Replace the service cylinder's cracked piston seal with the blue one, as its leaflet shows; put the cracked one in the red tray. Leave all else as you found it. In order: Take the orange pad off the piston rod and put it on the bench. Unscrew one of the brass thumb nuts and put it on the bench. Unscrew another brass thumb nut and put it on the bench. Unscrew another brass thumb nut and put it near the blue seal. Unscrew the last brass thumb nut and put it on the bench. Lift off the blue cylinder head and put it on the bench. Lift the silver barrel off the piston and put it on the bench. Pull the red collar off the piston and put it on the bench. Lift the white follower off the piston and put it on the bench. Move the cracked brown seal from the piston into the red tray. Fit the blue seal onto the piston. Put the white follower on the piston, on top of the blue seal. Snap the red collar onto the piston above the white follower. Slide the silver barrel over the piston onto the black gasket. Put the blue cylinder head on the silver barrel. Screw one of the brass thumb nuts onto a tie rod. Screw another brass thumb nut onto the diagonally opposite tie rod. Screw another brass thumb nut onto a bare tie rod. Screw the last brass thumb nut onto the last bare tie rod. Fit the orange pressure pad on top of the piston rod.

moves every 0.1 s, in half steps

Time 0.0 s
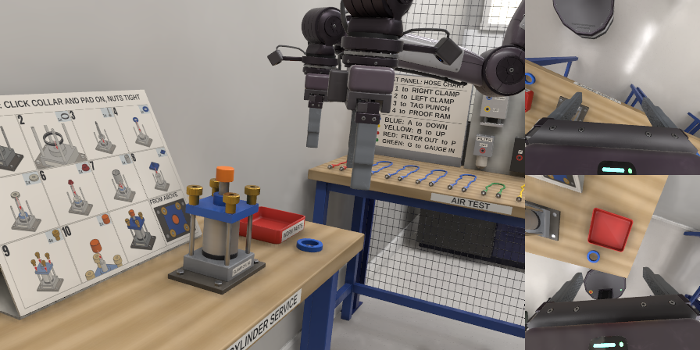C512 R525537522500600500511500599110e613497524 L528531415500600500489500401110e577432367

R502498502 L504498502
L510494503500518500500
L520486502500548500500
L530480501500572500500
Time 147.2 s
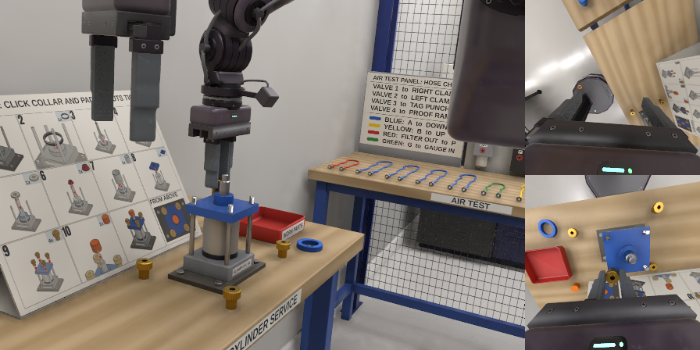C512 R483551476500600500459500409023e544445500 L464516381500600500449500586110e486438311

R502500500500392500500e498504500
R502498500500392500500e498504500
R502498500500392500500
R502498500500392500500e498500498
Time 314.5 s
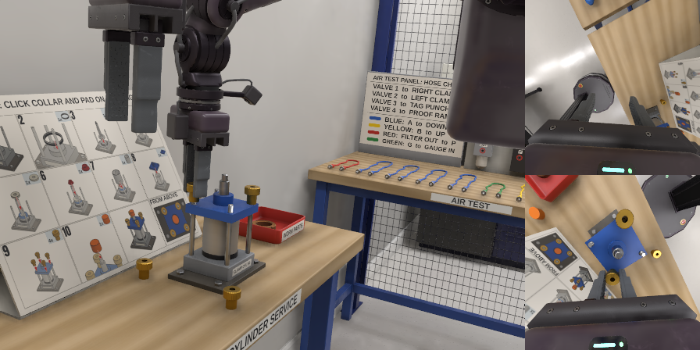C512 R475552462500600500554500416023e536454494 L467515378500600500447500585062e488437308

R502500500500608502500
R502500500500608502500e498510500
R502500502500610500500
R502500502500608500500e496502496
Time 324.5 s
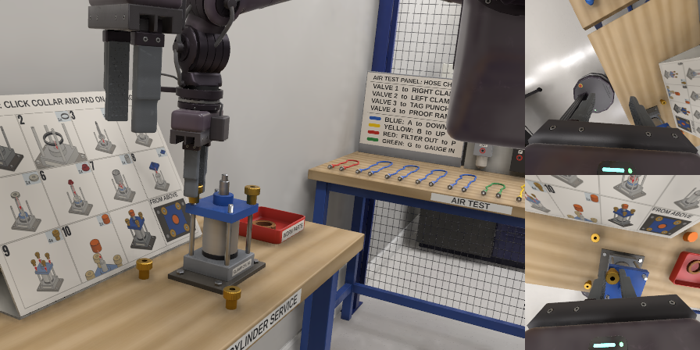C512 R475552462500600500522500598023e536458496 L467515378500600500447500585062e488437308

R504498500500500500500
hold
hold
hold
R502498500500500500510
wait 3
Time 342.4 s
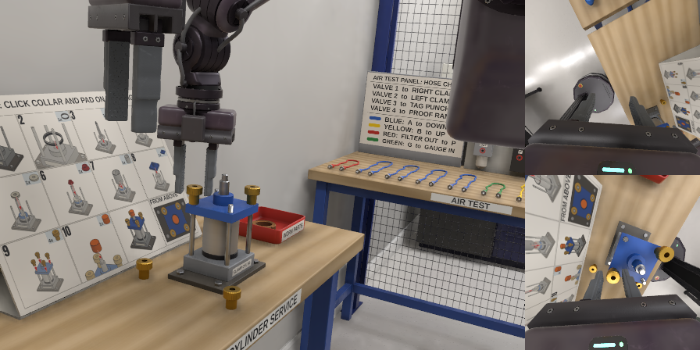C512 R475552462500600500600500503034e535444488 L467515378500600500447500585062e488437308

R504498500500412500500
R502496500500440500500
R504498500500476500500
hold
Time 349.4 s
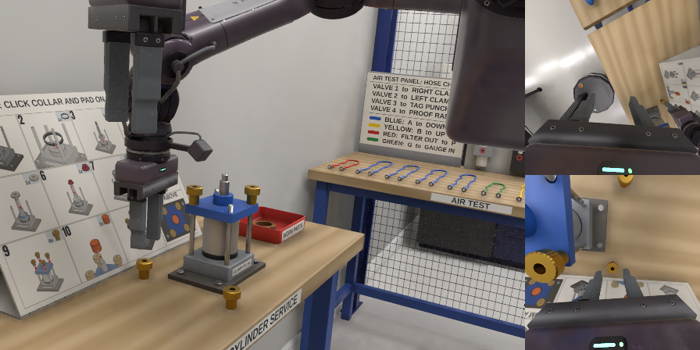C512 R458571455501600500469500405037e524468473 L467515378500600500447500585062e488437308

R504508502500480502500e498514498
R504502500500492502500e500510498
R504500500
hold
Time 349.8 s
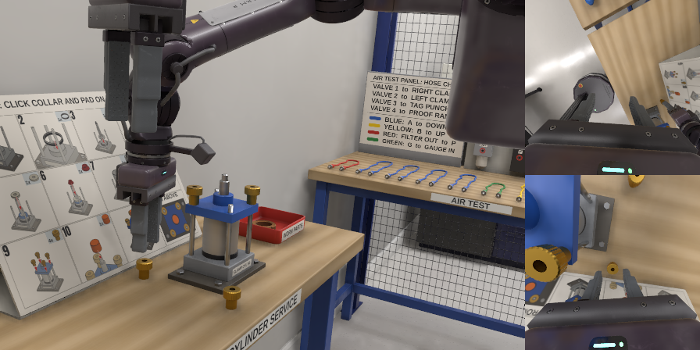C512 R458572455500600500478500402037e524469474 L467515378500600500447500585062e488437308

hold
R502514500
R500540498
R502548498
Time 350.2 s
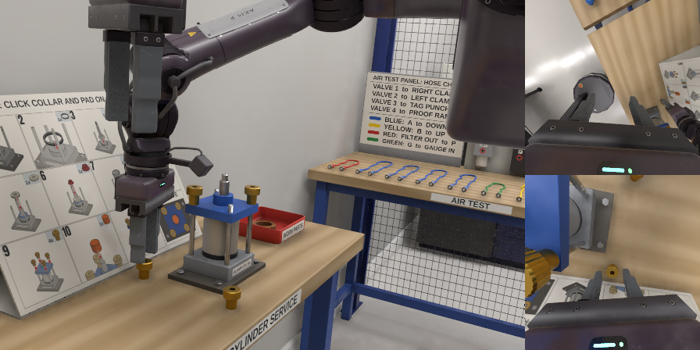C512 R458578454500600500478500402037e523472472 L467515378500600500447500585062e488437308

R504536498e500540482
R504520502
hold
R504498500
hold
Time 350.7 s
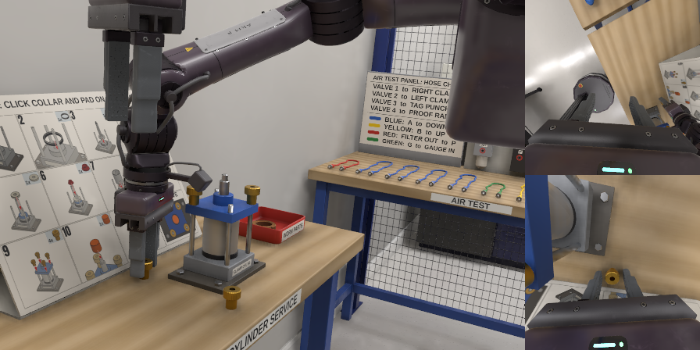C512 R458582455500600500478500402037e523478470 L467515378500600500447500585062e488437308

R504498500500500500463
hold
hold
hold
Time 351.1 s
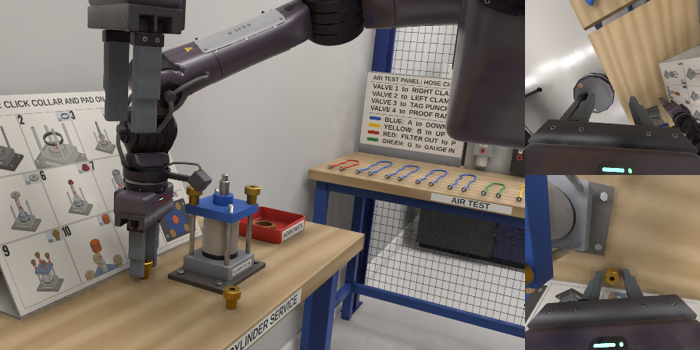C512 R457582455500600500478500402035e523478470 L467515378500600500447500585062e488437308

hold
hold
hold
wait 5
R506486501
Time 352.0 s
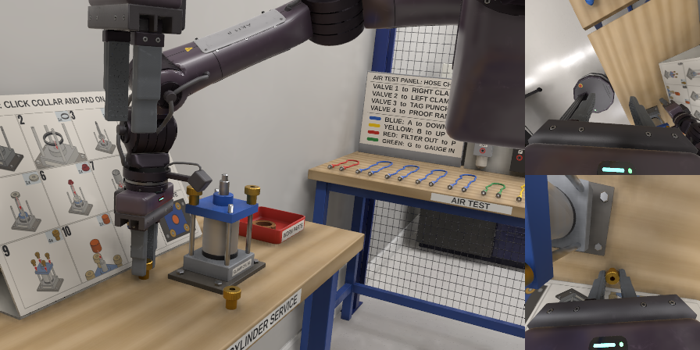C512 R457582455500600500478500402023e523478470 L467515378500600500447500585062e488437308

R506470501500494500500
R506446503500466500500
R508424503500434500500
R510412501500418500500
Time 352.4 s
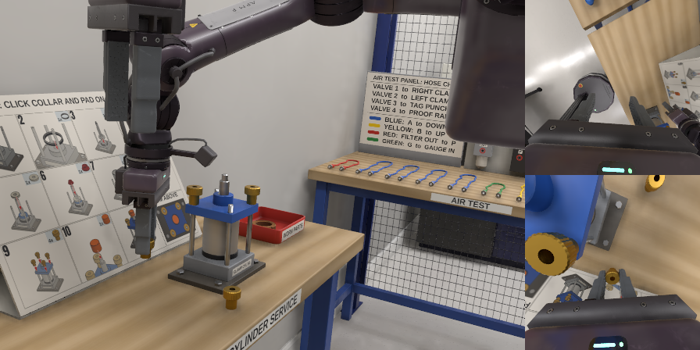C512 R458573455500600500496500400023e524468474 L467515378500600500447500585062e488437308

R516410499500414500500
R522410500500414500500
R530412503500412498500
R542420500500412498500
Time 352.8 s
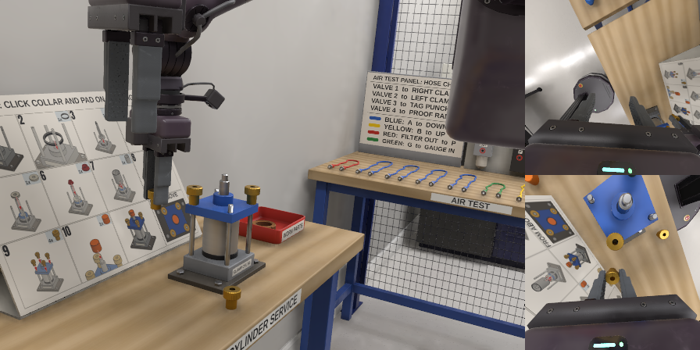C512 R462551455500600500566500425023e528449478 L467515378500600500447500585062e488437308

R554430499500414500500
R570446500500414500500
R582464499498414498500
R586484500498414498500
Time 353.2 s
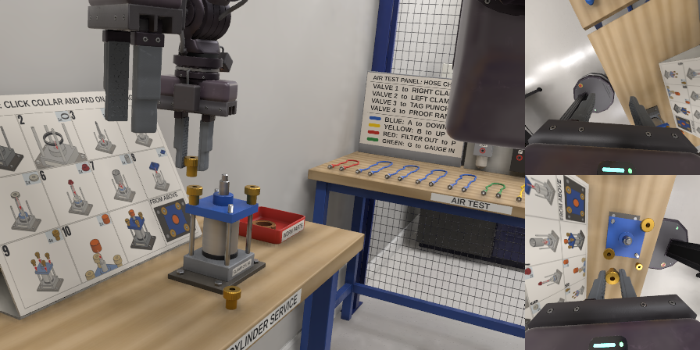C512 R476539454500600500598500482023e538433483 L467515378500600500447500585062e488437308

R582502499500418500500
R558522499500432500500e514498519
R532536499500448500500e495518514
R514540499500472498500
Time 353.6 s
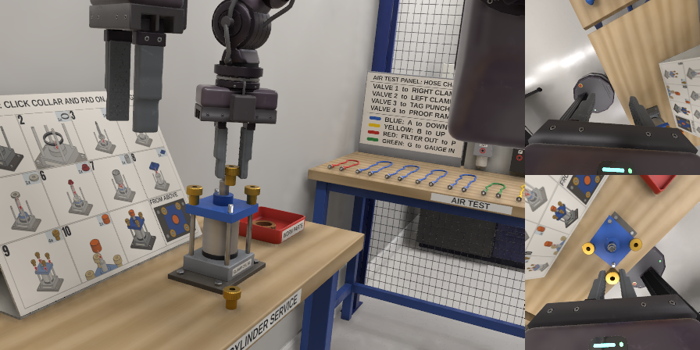C512 R489544454500600500594500534023e542430488 L467515378500600500447500585062e488437308

R504534500500492500500
R504520500
hold
hold
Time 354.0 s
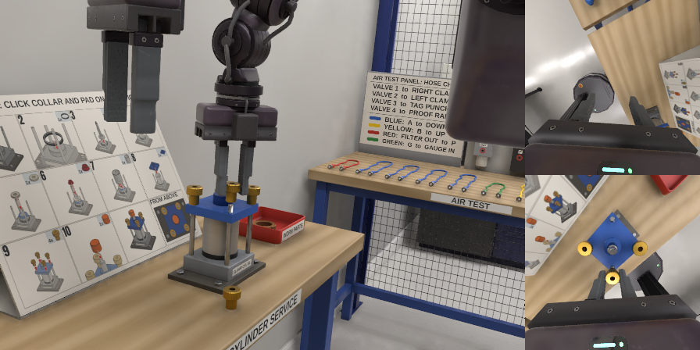C512 R490549454500600500593500537023e540432488 L467515378500600500447500585062e488437308

hold
hold
hold
R500500500
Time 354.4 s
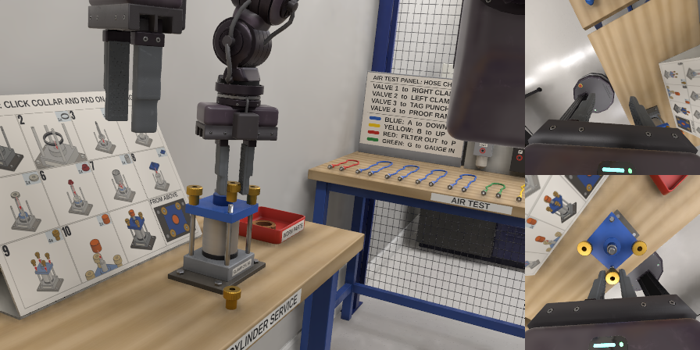C512 R490548454500600500593500537023e540432487 L467515378500600500447500585062e488437308

hold
hold
hold
R502506502
R502512502
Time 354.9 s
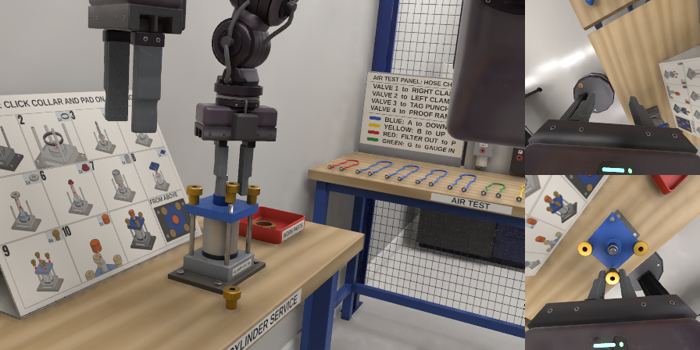C512 R489549454500600500593500537023e540433487 L467515378500600500447500585062e488437308

R504512500
R502510500500506500500
R502506500500546500500e496538524
R500502500500588502500
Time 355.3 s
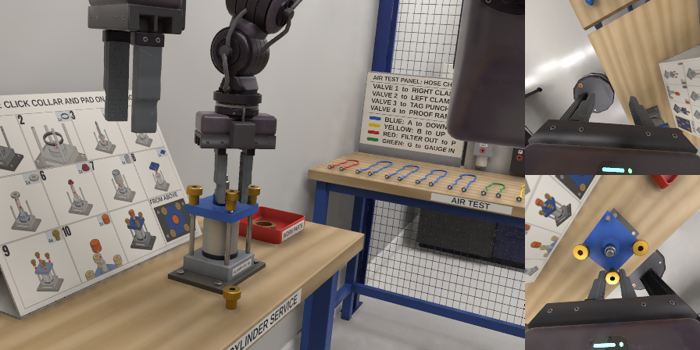C512 R489552454501600500595499531023e539437489 L467515378500600500447500585062e488437308

R500500502500606502500
R500500502500608502500
R500500502500610502500
R500500502500610502500
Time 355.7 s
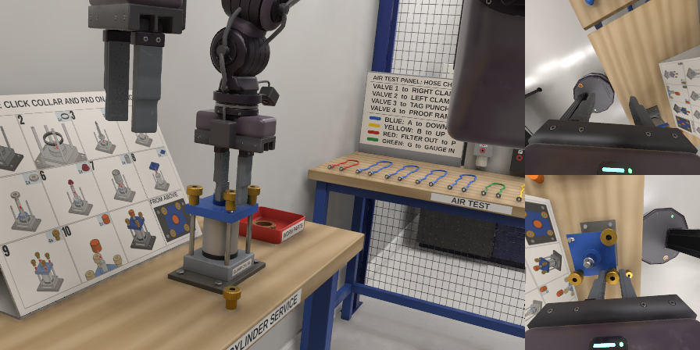C512 R489552454500600500583499444023e540445495 L467515378500600500447500585062e488437308

R500500502500608502500
R500500502500608500500
R500500502500608500500e498518504
R500500502502608500500
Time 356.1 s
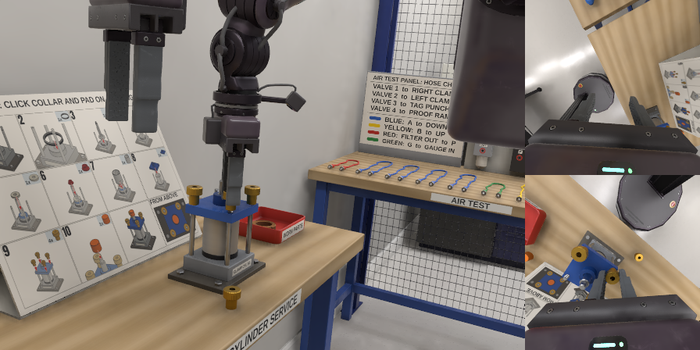C512 R489552454500600499515499401023e540451498 L467515378500600500447500585062e488437308

R502500502502608500500
R502500502500610502500e501522508
R502500502500610502500
R502500502500608500500e498508500
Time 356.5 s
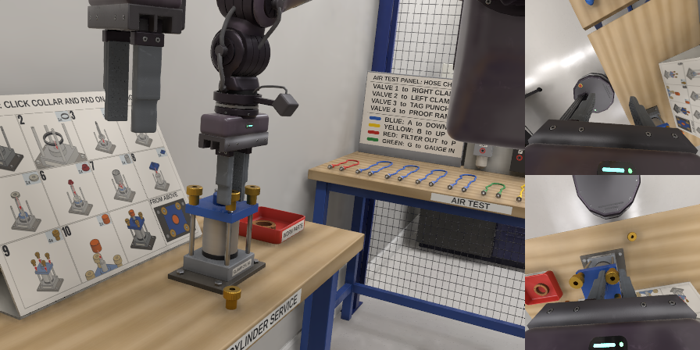C512 R489552454500600500437500423023e540455500 L467515378500600500447500585062e488437308

R502500502500608500500e496498496
R502500502502608500500e496498496
R502500502500608500500e496500496
R502500502500608500500e498502498
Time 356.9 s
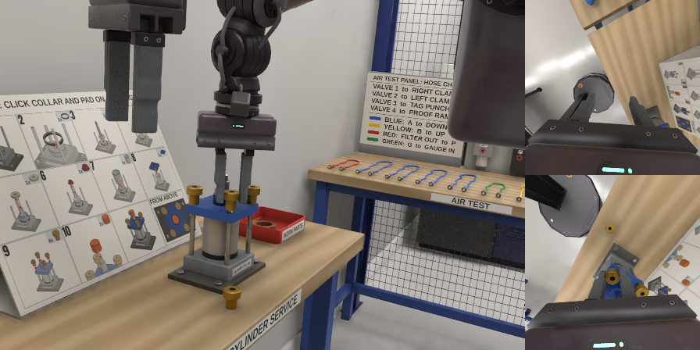C512 R489552454500600500400500494023e541455500 L467515378500600500447500585062e488437308

R502500502500610500500e496500496
R502500502500610500500e498506500
R502500502500608500500e496500496
R502500500500608500500e496502496
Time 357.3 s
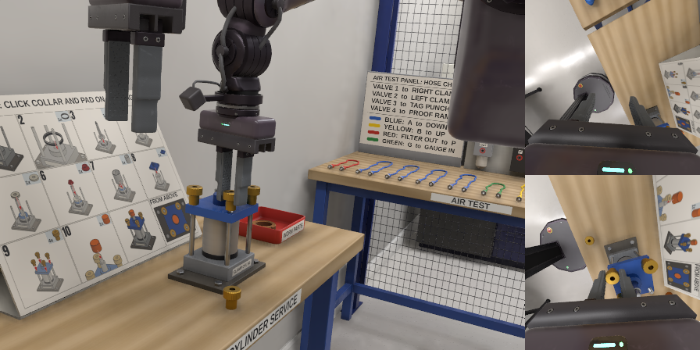C512 R490552454500600500429500570023e541455500 L467515378500600500447500585062e488437308

R502500500500608500500e496500496
R502500500500606500500e496500496
R502500500500596500500
R502500500500580500500
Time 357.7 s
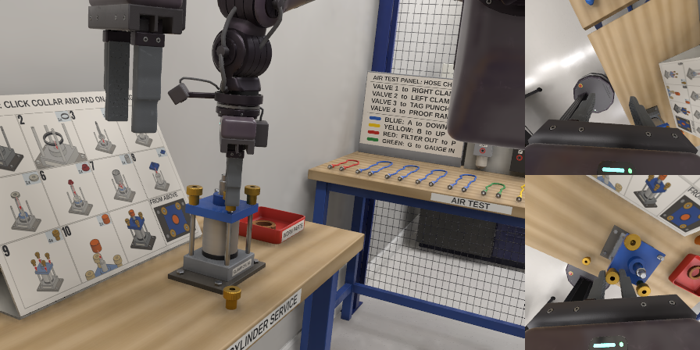C512 R490552454500600500500500600023e541456501 L467515378500600500447500585062e488437308

R502500502500546500500
hold
R502500502500502500500
hold
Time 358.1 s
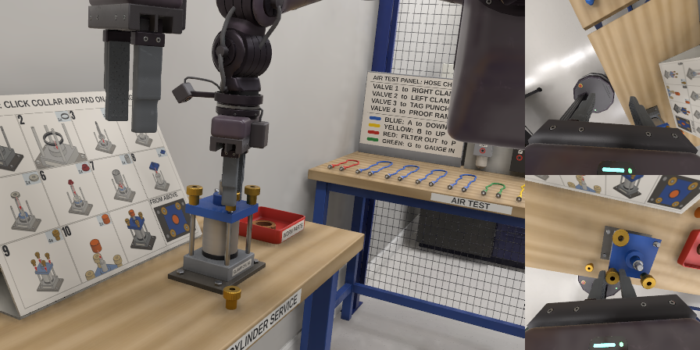C512 R490552454500600500521500598023e541458501 L467515378500600500447500585062e488437308

R502502502500498500510
hold
hold
hold
R502500500
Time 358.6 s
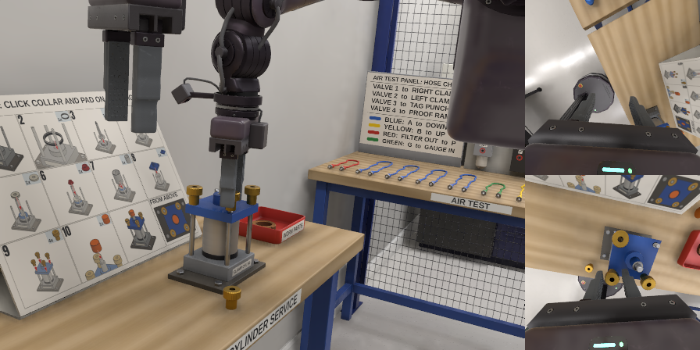C512 R489552454500600500521500598033e541458501 L467515378500600500447500585062e488437308

hold
R504496500500492500500
R504498500500454500500e497486494
R504498500500414500500
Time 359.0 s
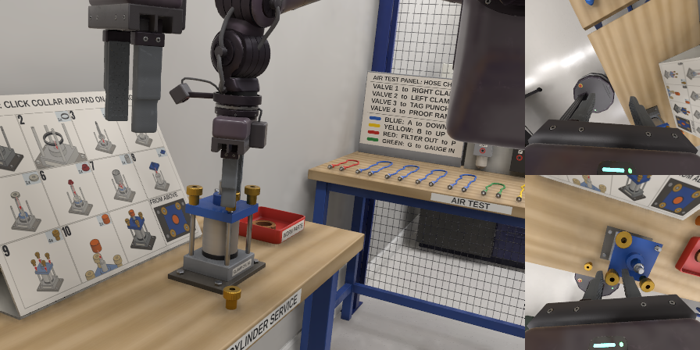C512 R489552454500600500505500600033e540457501 L467515378500600500447500585062e488437308

R502498500500394500500
R502498500500392500500e497472488
R502498500500392500500
R504498500500392500500
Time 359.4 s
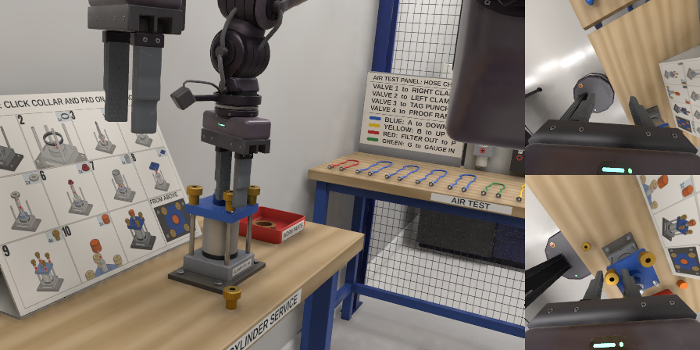C512 R489552454500600500431500572033e540451498 L467515378500600500447500585062e488437308

R504498500500390500500e497470486
R502498500500390502500
R502498500500392502500e498470482
R502498502500392500500
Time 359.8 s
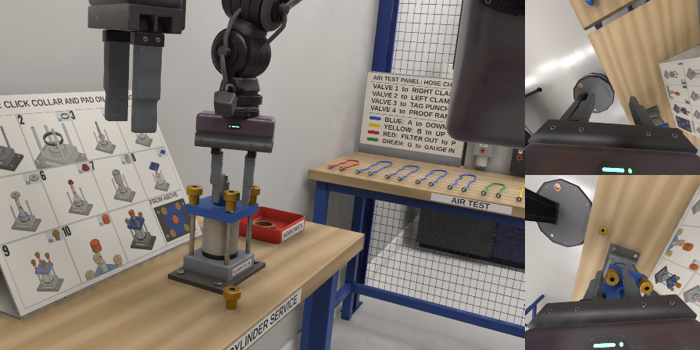C512 R489552454500600500400500497033e540444495 L467515378500600500447500585062e488437308

R502498500500392500500
R502498500500392500500e496472478
R504498500500392500500e496480482
R504498500500392500500e497490490
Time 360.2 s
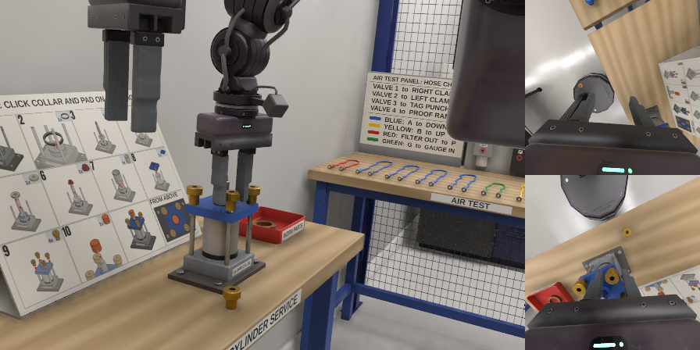C512 R489552454500600500435500424033e539438491 L467515378500600500447500585062e488437308

R504500500500392500500e498502498
R502498502500392500500e498502498
R502498502500392500500e498500498
R502498500500390500500e498502500
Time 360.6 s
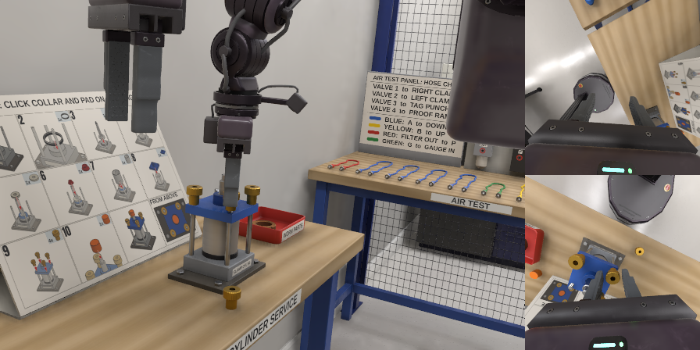C512 R489552454500600500512500401033e539438490 L467515378500600500447500585062e488437308

R502498500500390500500
R502498500500392500500e498502498
R502498500500392500500e500504502
R504498502498392500500e500502502
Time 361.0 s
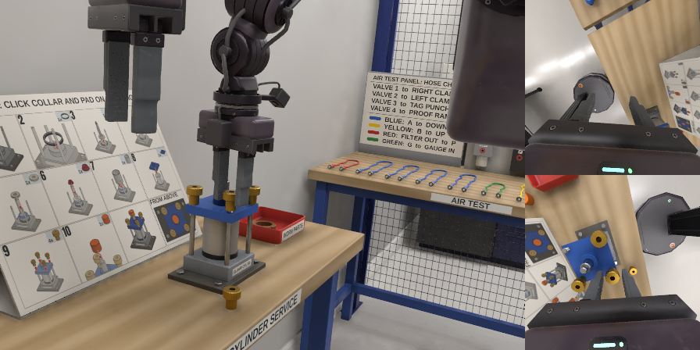C512 R489552454500600500576500435033e539438490 L467515378500600500447500585062e488437308

R502498502500392500500e499506506
R504500500500394500500
R502498500500404500500e498498496
R502496500500422500500
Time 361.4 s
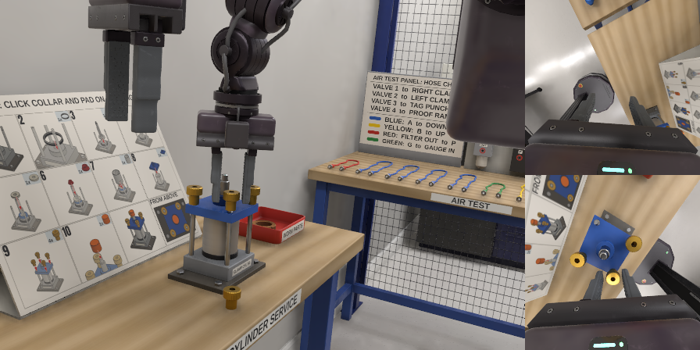C512 R489552454500600500598500518033e539437490 L467515378500600500447500585062e488437308

R504500500500456500500e498502498
R504500500500484500500
hold
R502498502
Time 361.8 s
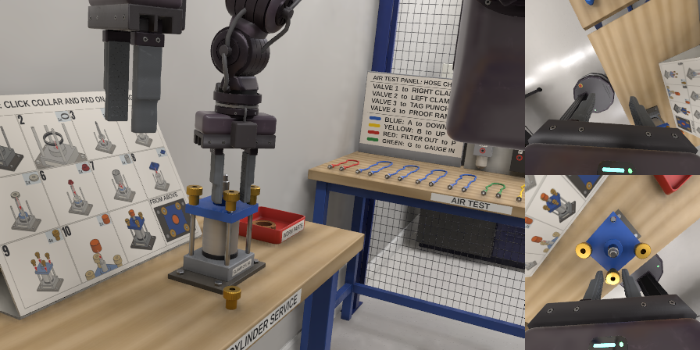C512 R489552454500600500592500538033e539437490 L467515378500600500447500585062e488437308

hold
hold
R504498500
hold
hold
R504498500500500500467
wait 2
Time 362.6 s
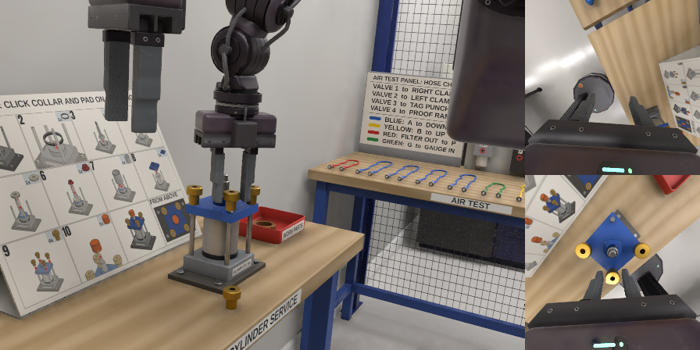C512 R489551454500600500593500538033e539437490 L467515378500600500447500585062e488437308

hold
hold
hold
R502500500500508500500
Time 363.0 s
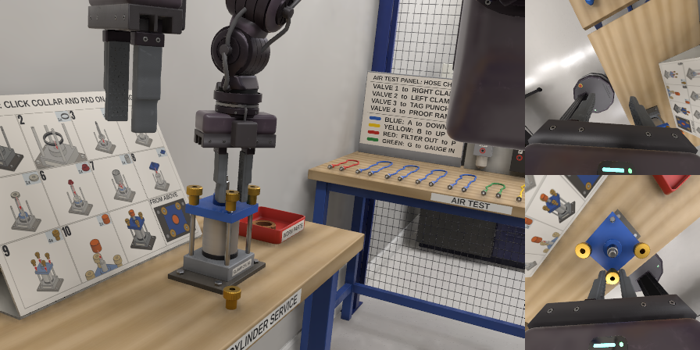C512 R489551454500600500593500538023e539437490 L467515378500600500447500585062e488437308

R502500500500546500500
R502500500500588502500
R502500500500606502500
R502500500500608500500
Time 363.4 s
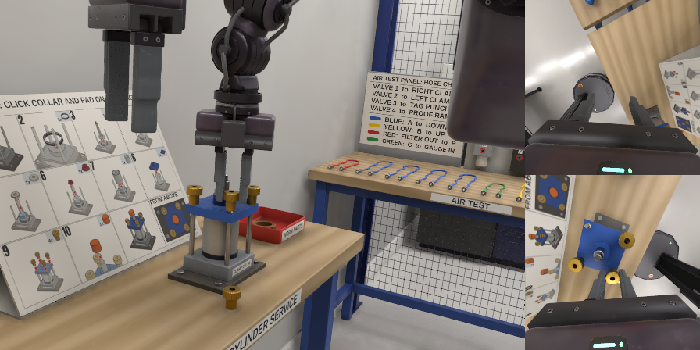C512 R489551454500600500599500483023e540442493 L467515378500600500447500585062e488437308

R502500500500608500500
R502500500500610502500
R502500500500608502500e501528514
R502500500500608502500
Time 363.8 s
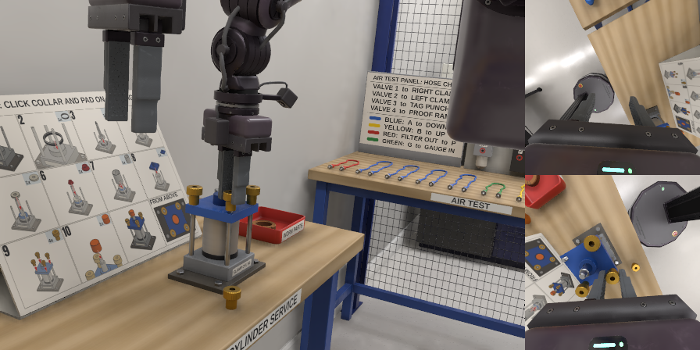C512 R490551454500600500554500416023e540448497 L467515378500600500447500585062e488437308

R502500502500610502500
R502500502500610500500
R502500502500608500500
R502500502500608502500e498508500
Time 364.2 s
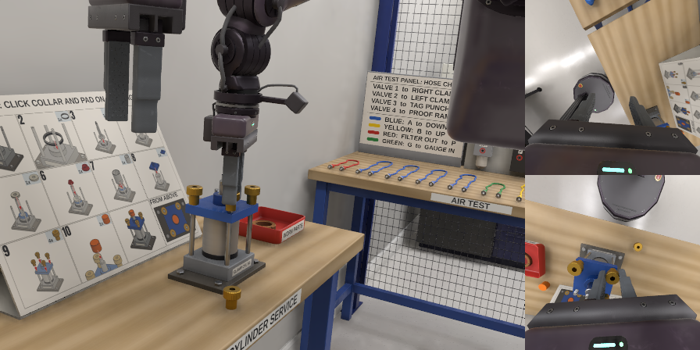C512 R490551454500600500474500404023e540455500 L467515378500600500447500585062e488437308

R502500502500608500500e496498496
R502500502500608500500e496498496
R502500502500608500500e498502498
R502500502500608500500e498508500
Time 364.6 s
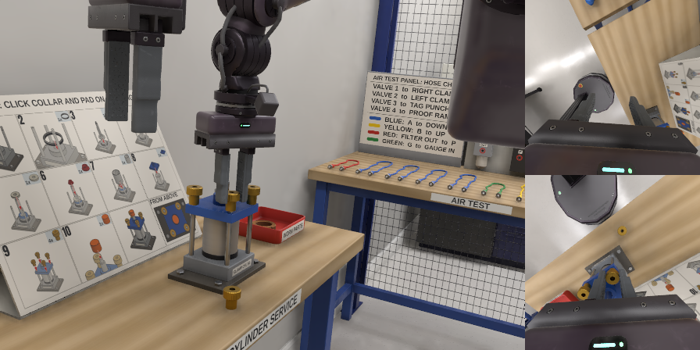C512 R489552454500600500411500454023e540454500 L467515378500600500447500585062e488437308

R502500502502610500500e496504498
R502500502500610500500e496500496
R502500502500608500500e498494496
R502500502500608500500e496500496
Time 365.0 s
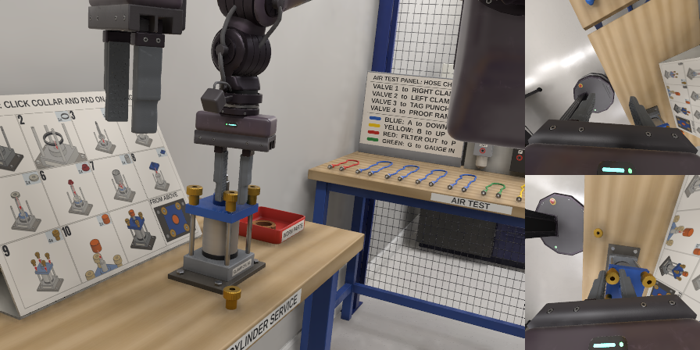C512 R489552454500600500403500526023e540454500 L467515378500600500447500585062e488437308

R502500502500608500500e496500496
R502500502500608500500
R504500502500608500500e496502496
R504500502500608500500e496498496
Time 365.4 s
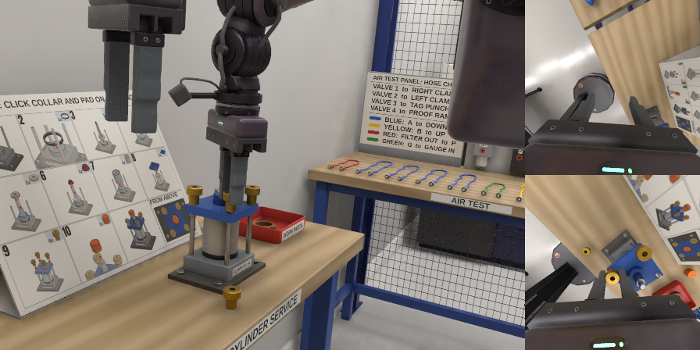C512 R489552454500600500463500593023e541455500 L467515378500600500447500585062e488437308

R504500502500596500500
R504500502500578500500
R504500502500546500500
R504500502500516500500
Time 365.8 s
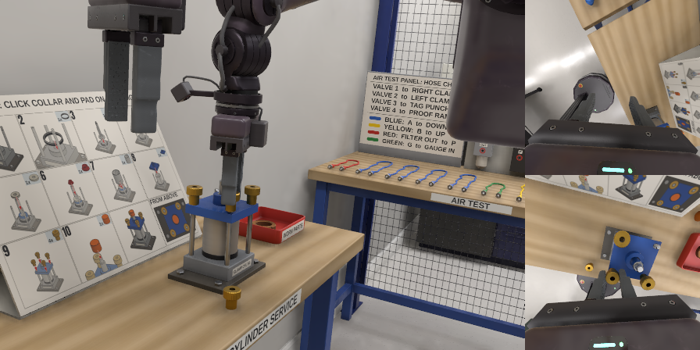C512 R489552454500600500520500598023e541458501 L467515378500600500447500585062e488437308

hold
hold
R504500502500498500510
hold
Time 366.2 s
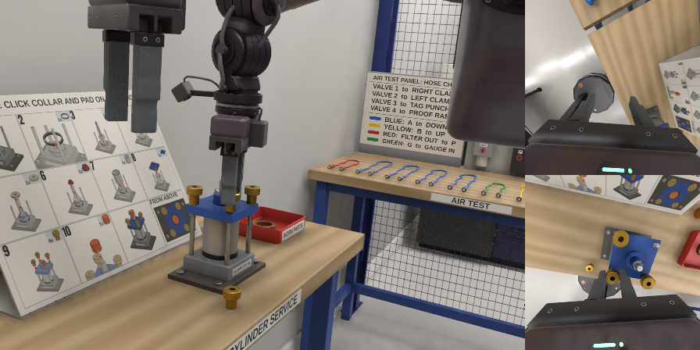C512 R489552454500600500521500598023e541458501 L467515378500600500447500585062e488437308

hold
hold
hold
hold
hold
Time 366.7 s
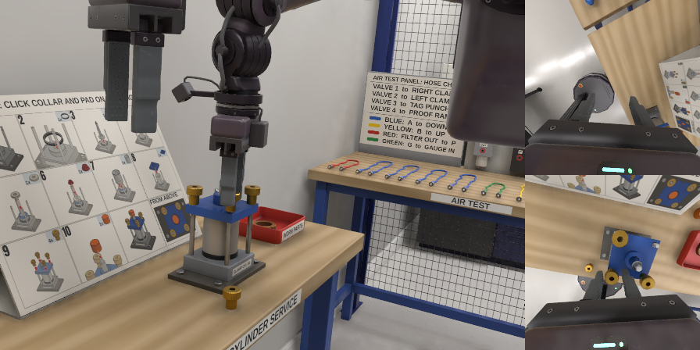C512 R489552454500600500521500598033e541458501 L467515378500600500447500585062e488437308

hold
R502498498500476500500
R502498498500432500500e495480490
R502498500500400500500
